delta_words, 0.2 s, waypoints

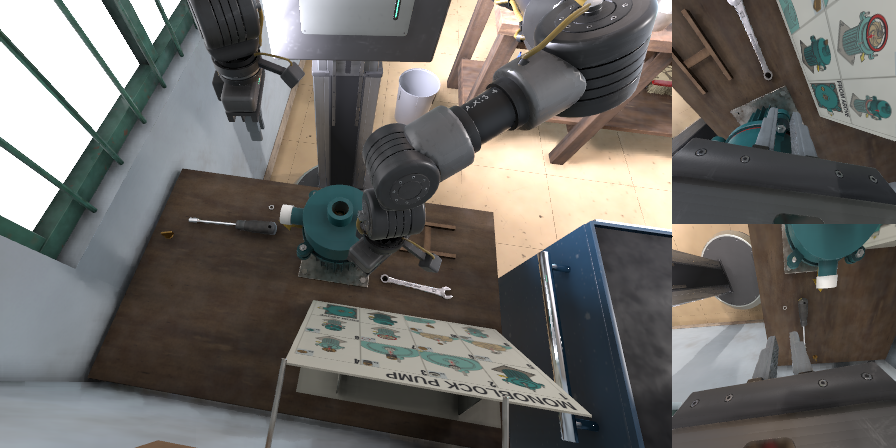R -140 456 423, 0 100 0, 0 0 -100, 18. L 82 598 214, 0 100 0, -74 0 -68, 19. Base. Camera 758, 1 89 45, 100 -1 0

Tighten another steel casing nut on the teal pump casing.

R left 2 tipaway 0 L left 5 away 9 ccw 10 B500500500
